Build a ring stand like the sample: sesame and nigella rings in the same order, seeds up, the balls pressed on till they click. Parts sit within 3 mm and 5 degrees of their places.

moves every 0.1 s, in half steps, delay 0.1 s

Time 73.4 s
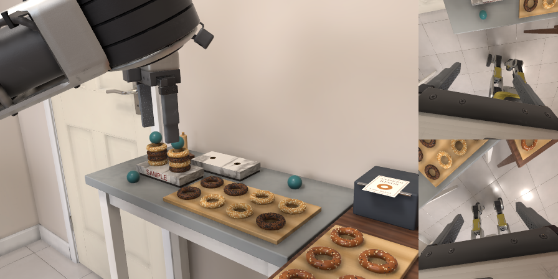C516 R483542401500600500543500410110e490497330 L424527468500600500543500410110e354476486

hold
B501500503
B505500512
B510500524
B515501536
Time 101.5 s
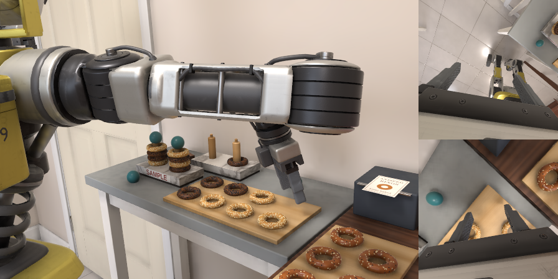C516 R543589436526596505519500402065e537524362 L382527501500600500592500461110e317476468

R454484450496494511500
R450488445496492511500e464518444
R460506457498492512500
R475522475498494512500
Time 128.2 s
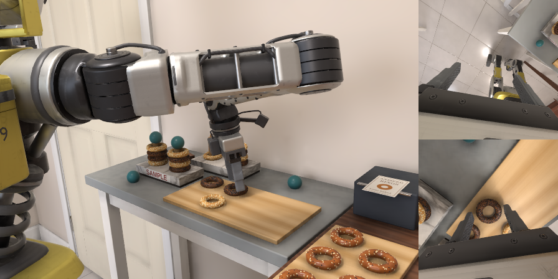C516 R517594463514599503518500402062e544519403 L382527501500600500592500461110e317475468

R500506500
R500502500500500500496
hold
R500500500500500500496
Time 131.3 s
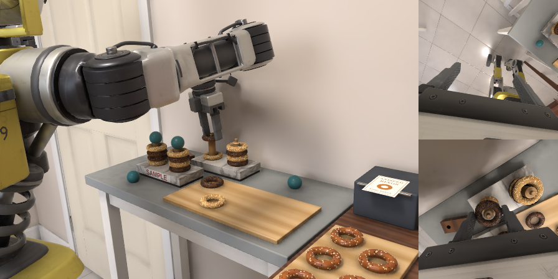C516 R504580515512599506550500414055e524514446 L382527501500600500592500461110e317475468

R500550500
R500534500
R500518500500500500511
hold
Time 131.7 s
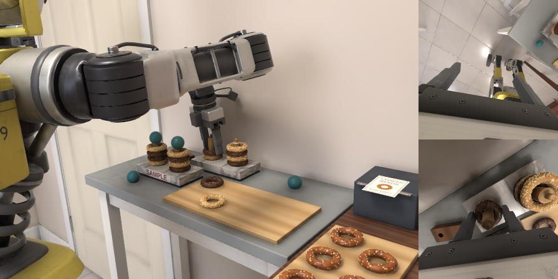C516 R504588515512599506550500414066e524518446 L382527501500600500592500461110e317475468

hold
hold
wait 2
R500472500500498500500
R500444496
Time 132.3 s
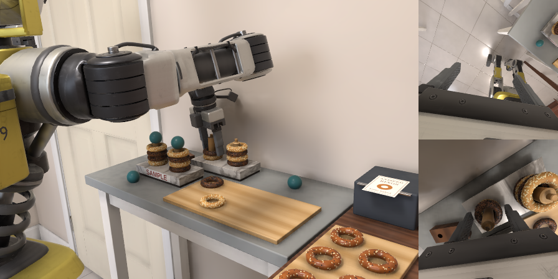C516 R504586515512599506551499414066e524517446 L382527501500600500592500461110e317475468

R498432474502498501500
R497438448500496500500
R498466424500496500500
R498496408500496500500e543488434
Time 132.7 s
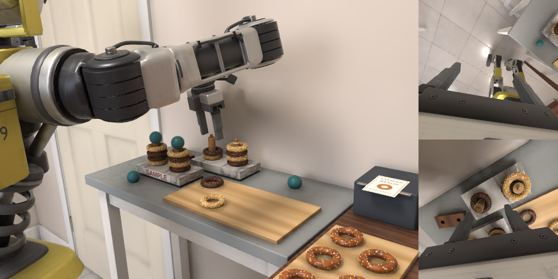C516 R503574502512599508553500415066e531510437 L382527501500600500592500461110e317475468

R496518402500496500500e539494433
R496528404498496499500e536506435
R498542412497496501500e529518443
R498554424499496502500
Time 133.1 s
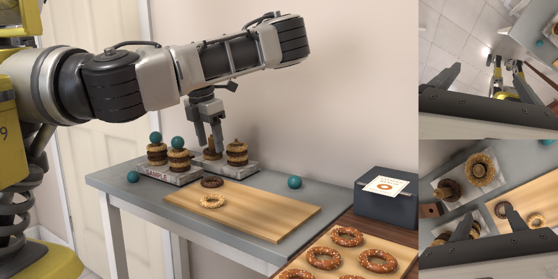C516 R503581482512599508556500417066e539511423 L382527501500600500592500461110e317475468

R497554451499496502500
R497546476498496499500
R500530491498498499500
hold
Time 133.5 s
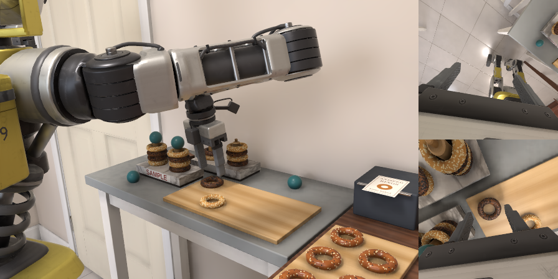C516 R502589477512599508558500419066e541516419 L382527501500600500592500461110e317475468

R500500500
hold
R499502502
R500520500
R499536497500500500496
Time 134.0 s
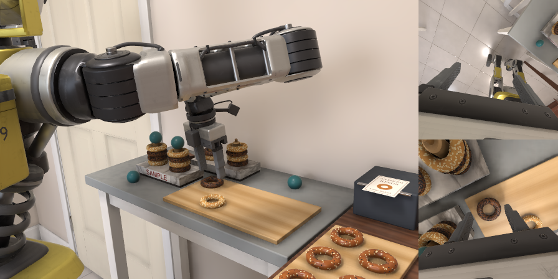C516 R502591477511599508558500418066e541517419 L382527501500600500592500461110e317475468

R500532500
R500518500500500500496
R500506500
R500502500500500500496
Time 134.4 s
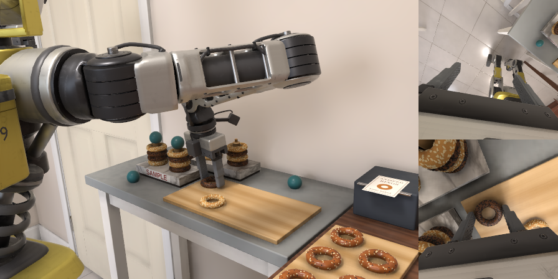C516 R502596477512599508558500418058e540519420 L382527501500600500592500461110e317475468

hold
R500500500
hold
R500500500500500500496
R500494500
R501468503
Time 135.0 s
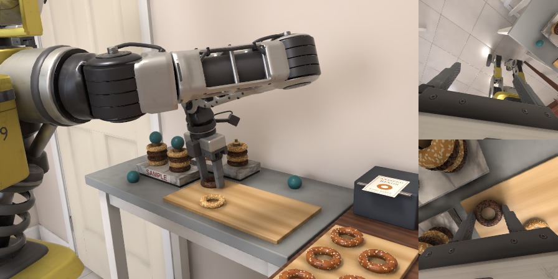C516 R502595477512599508558500418056e540518420 L382527501500600500592500461110e317475468

R501438510
R501422532
R501420560e484462533
R501436585e473466554
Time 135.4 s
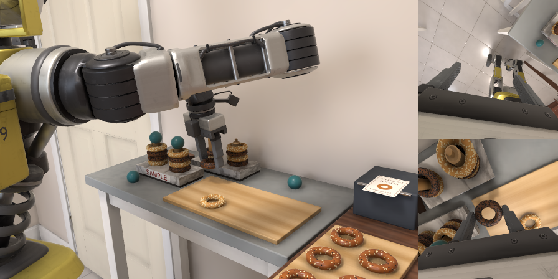C516 R503580484511599508558500418056e539512423 L382527501500600500592500461110e317475468

R503456599e463476568
R503468607
R504472605
R503484586
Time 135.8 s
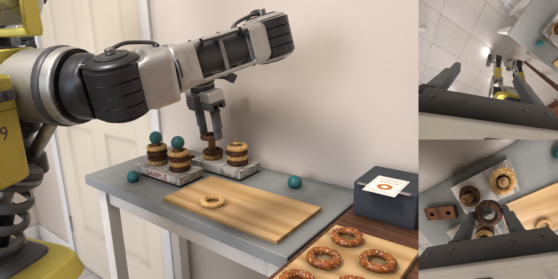C516 R503571506511599507558499418056e529508439 L382527501500600500592500461110e317475468

R504494564
R503500536
hold
hold
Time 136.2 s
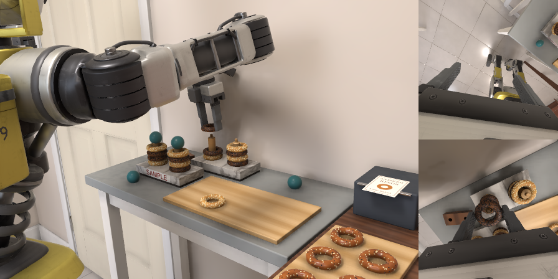C516 R504571515512599508558500419056e525509445 L382527501500600500592500461110e317475468

R501500498
hold
hold
R501518498
R501536498
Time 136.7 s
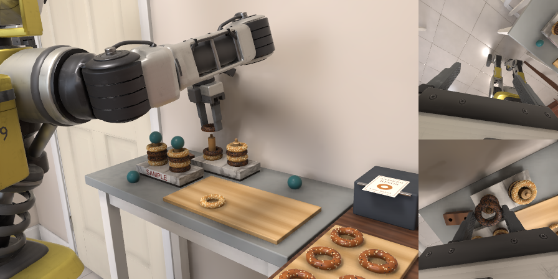C516 R504572515512599508558500418056e525510445 L382527501500600500592500461110e317475468

R500542500
R500538500
R500538500
R500536500
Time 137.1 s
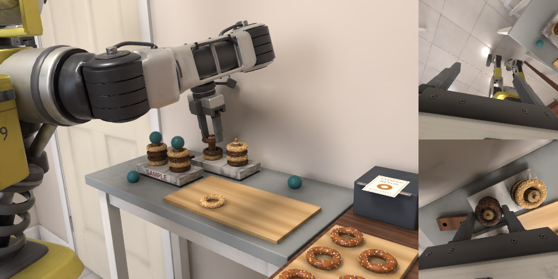C516 R504581515512599508558500418056e525514445 L382527501500600500592500461110e317475468

R500526500
R500514500502500501510
hold
hold
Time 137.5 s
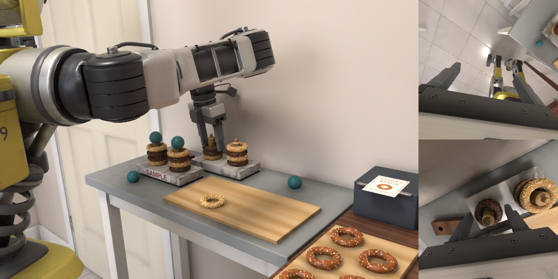C516 R504585515511599508558500418066e525516445 L382527501500600500592500461110e317475468

hold
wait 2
R500472500
R498444495
R499436468
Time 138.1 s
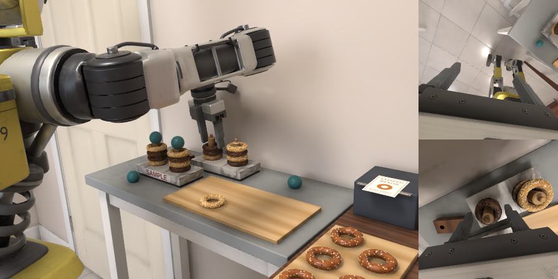C516 R504579515511599509558500418066e526513444 L382527501500600500592500461110e317475468

R500446438
R500470416
R497498405e542488432
R497516401e538496430
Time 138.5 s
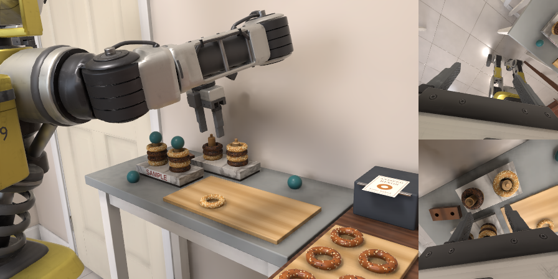C516 R503572498511599509558501418066e534509431 L382527501500600500592500461110e317475468

R498524399
R498526399
R499528402
R499530402
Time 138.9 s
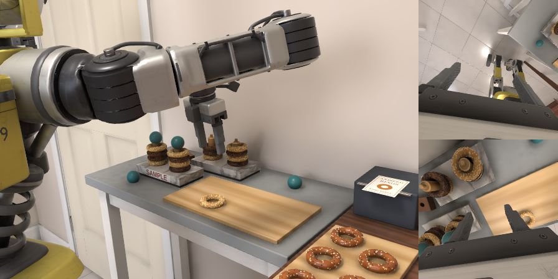C516 R503578473511599509558501418066e541511415 L382527501500600500592500461110e317476468

R496530402
R497532405
R500536413
R500538434e501518448
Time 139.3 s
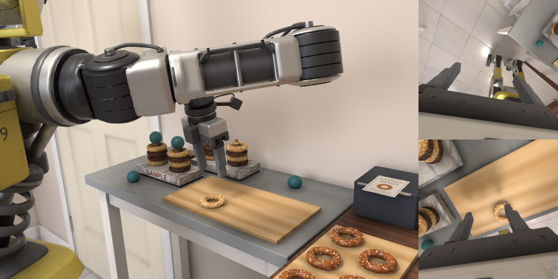C516 R503584455511599509558501418066e545517398 L382527501500600500592500461110e317476468

R498534458e500512470
R499520481e500508488
hold
R500502500
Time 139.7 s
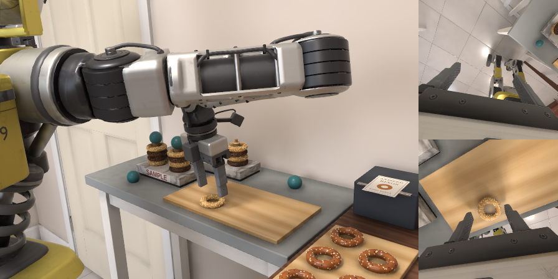C516 R502589449511599508558500418066e545518394 L382527501500600500592500461110e317475468

hold
R500502500
R503520499
R501538498500500500496
R501532498
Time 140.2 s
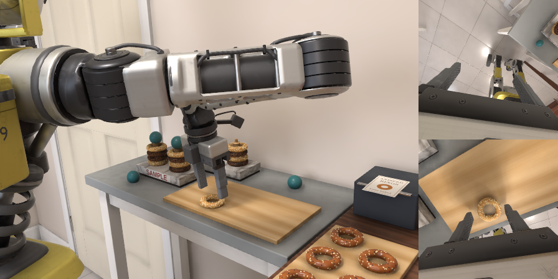C516 R503592449511599508558500418066e545520394 L382527501500600500592500461110e317475468

R500516500
R500506500
hold
R500500500500500500496
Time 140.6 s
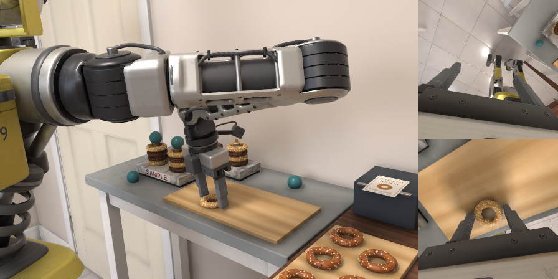C516 R503596449511599508558500418062e545521395 L382527501500600500592500461110e317475468

hold
R500500500500500500496
hold
hold
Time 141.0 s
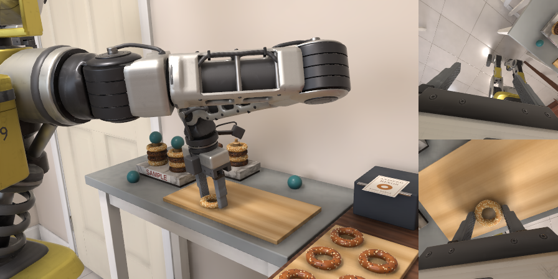C516 R503596449511599508558500418056e545521395 L382527501500600500592500461110e317475468

hold
R500474512500498500496
R501450528500496500500
R500448559498494499500
R500458587498494499500e492470578
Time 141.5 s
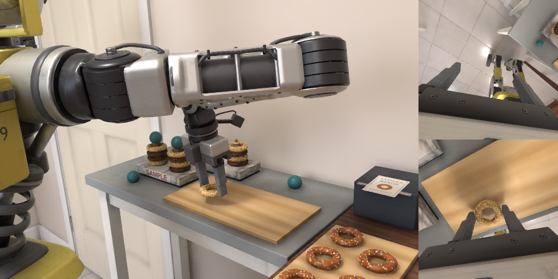C516 R503588456511599508560500420056e545517400 L382527501500600500592500461110e317475468

R502464601500494500500e486468584
R502466604502492501500
R501468603502492501500
R501470603500494500500
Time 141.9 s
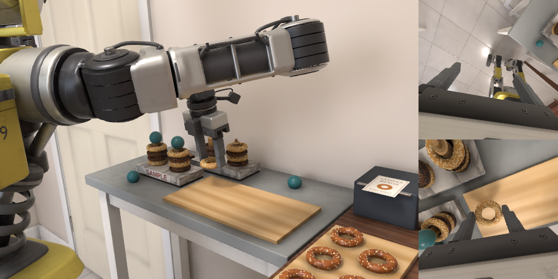C516 R503579481510599509565500424056e541512418 L382527501500600500592500461110e317475468

R501470606501494498500
R502470604503494499500
R502470604502492501500
R503474599500492500500e455486566
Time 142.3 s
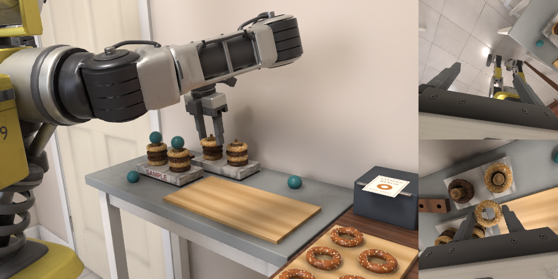C516 R503573502510599509568500427056e533510434 L382527501500600500592500461110e317475468

R502482583501494498500e458492557
R503488561503494499500e469500540
R502496530
R501500510
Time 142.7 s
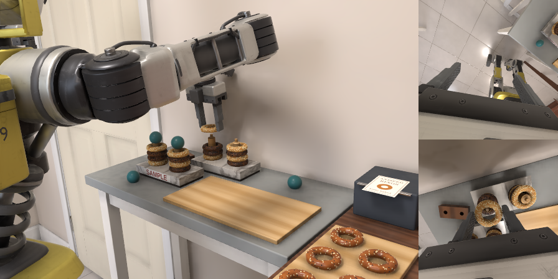C516 R503571515509599510571500430056e526509443 L382527501500600500592500461110e317475468

hold
hold
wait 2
R501518498
R501536498
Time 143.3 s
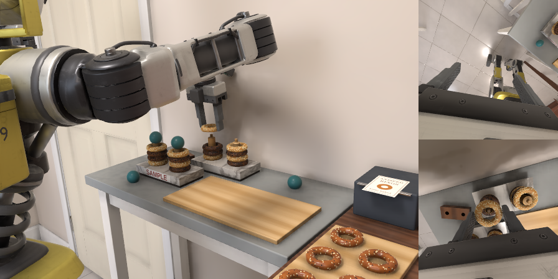C516 R504573515510599510571500430056e526510443 L382527501500600500592500461110e317475468

R500544500
R500542500
R500530500
R500514500500500500510
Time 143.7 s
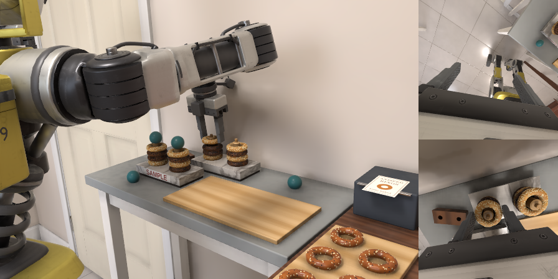C516 R504581515509599510571500430056e526514444 L382527501500600500592500461110e317475468

R500504500
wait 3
R500500500
hold
hold
R500470500
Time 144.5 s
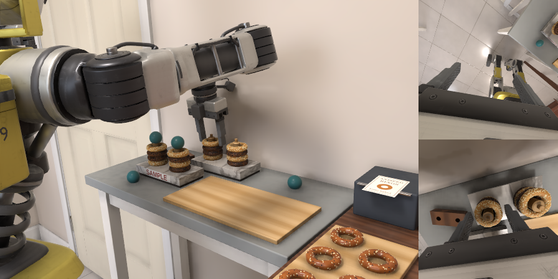C516 R504581515510599510571500430066e526514444 L382527501500600500592500461110e317475468

R494440499500500500496
R469428490
R444434478
R421452470500500500497
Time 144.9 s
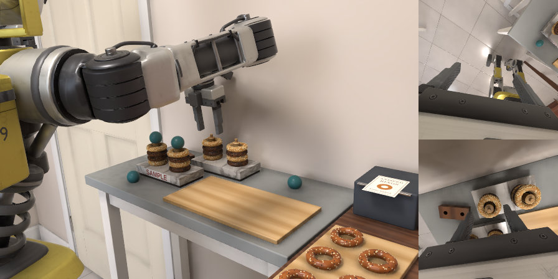C516 R499569514510599510571500430062e525507443 L382527501500600500592500461110e317475468

R406474467
R400490466500500500496
R401498464
R402506462498500499497e464484528
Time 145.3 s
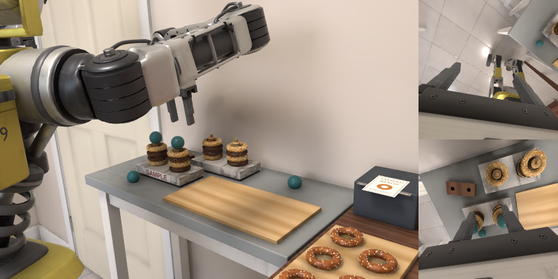C516 R478564506510599510571500430055e520504447 L382527501500600500592500461110e317475468

R403514465
R408532468
R416552470
R436572476
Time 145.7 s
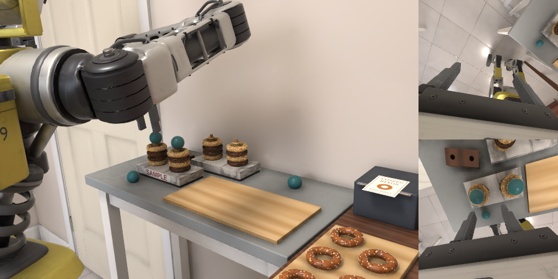C516 R455571498511599510571499430052e510504455 L382527501500600500592500461110e317475468

R456582485
R477576492501500503497
R490558497
R498532499
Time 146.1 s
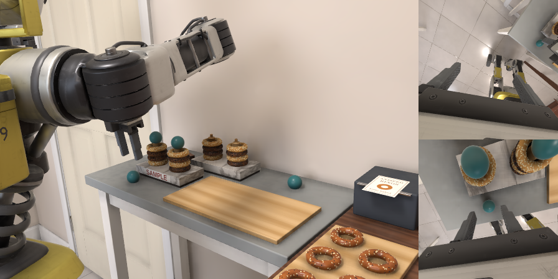C516 R449585496510599510571500430049e506512460 L382527501500600500592500461110e317475468

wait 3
R500500500
hold
hold
R500534500
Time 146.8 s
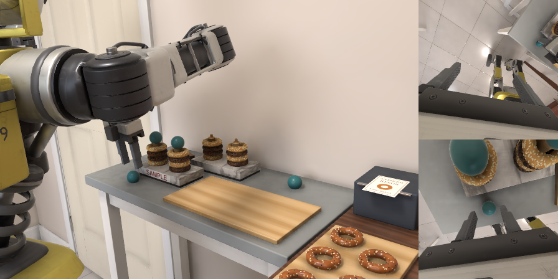C516 R449588496509599510571500430049e506513460 L382527501500600500592500461110e317475468

R500562500
R502550501
R500522500
R500508500
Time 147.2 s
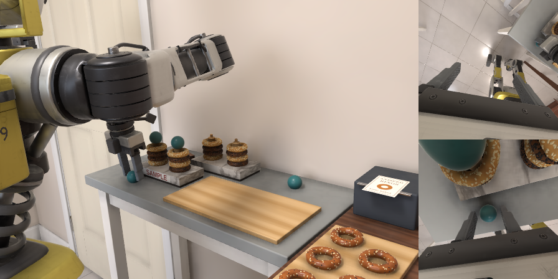C516 R449597496509599510571500430049e505519461 L382527501500600500592500461110e317475468

R500502500
hold
R500500500500500500460
R500500500500500500460
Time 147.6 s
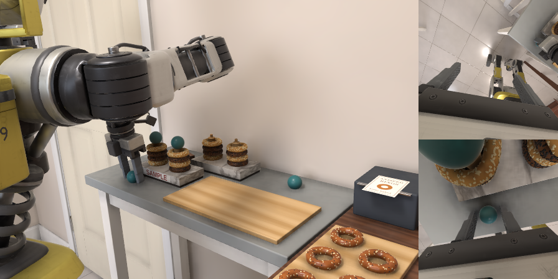C516 R449598496509599510571500430049e505519461 L382527501500600500592500461110e317475468

R500500500500500500460
hold
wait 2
R500470500
R502436501
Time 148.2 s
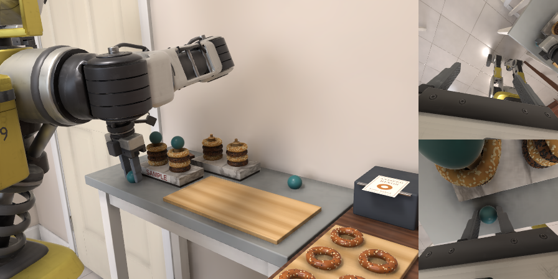C516 R449596496509599510571501430034e506517461 L382527501500600500592500461110e317475468

R508414502e508444489
R516402504e511438483
R528400511e522448476
R542408514
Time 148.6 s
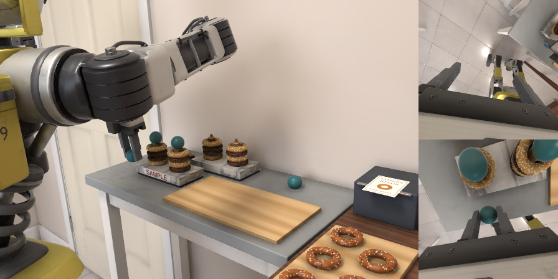C516 R452577496509599510571501430034e509505457 L382527501500600500592500461110e317475468

R563424523
R579440530
R591462534
R597482535
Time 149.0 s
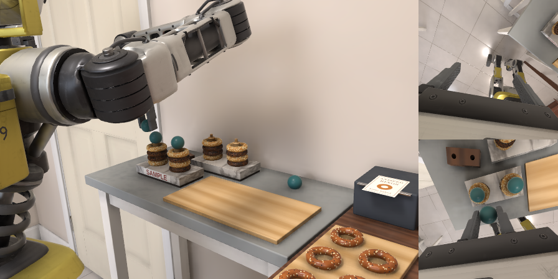C516 R467562502509599510571501430034e518501449 L382527501500600500592500461110e317475468

R601494537
R601500537
R599504536
R594510533
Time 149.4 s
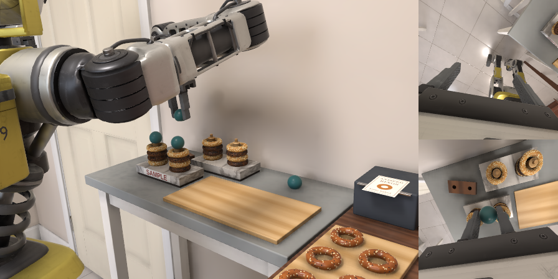C516 R489561510509599510571500430034e524504444 L382527501500600500592500461110e317475468

R574518527
R549524518
R523516508
R506506501
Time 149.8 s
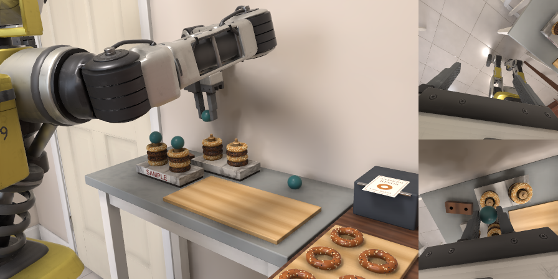C516 R503565515509599510571500430034e526507443 L382527501500600500592500461110e317475468

hold
hold
R499522502
R499542502
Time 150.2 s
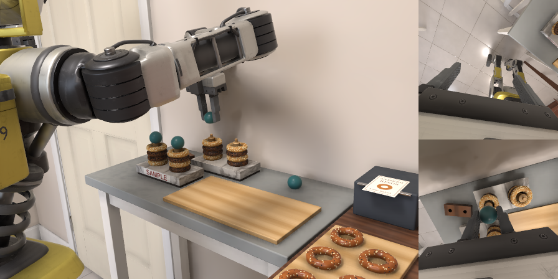C516 R503567515510599510571500430034e526508443 L382527501500600500592500461110e317475468

R500540500
R500524500
R500516500
R500514500
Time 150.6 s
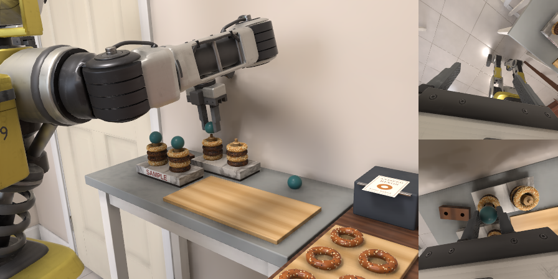C516 R503573515510599510571500430034e526511443 L382527501500600500592500461110e317475468

R500516500
R500518500
R500518500e498502504
R500520500
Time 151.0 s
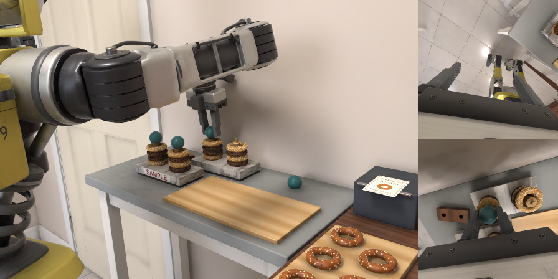C516 R503575515510599510571500430034e526512444 L381527501500600500592500461110e317475468

R500522500
hold
hold
R501512498
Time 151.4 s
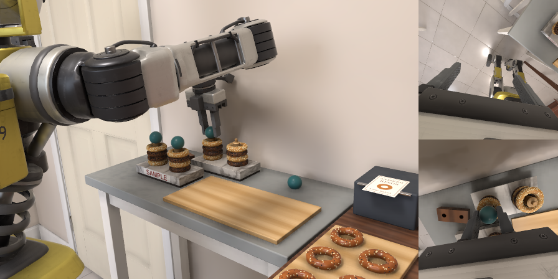C516 R503575515510599511571501430034e526512444 L381527501500600500592500461110e317475468

R501502498497500501516
R501500498
hold
hold
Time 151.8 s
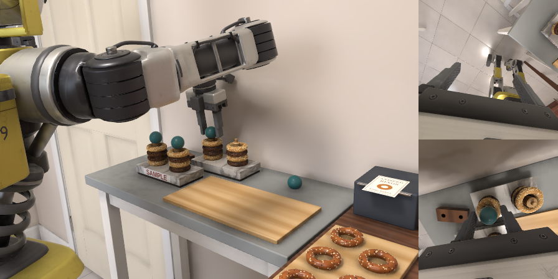C516 R503576515510599510571500430050e526512444 L382527501500600500592500461110e317475468

R500492500
R501458498
R507420495
R527418476
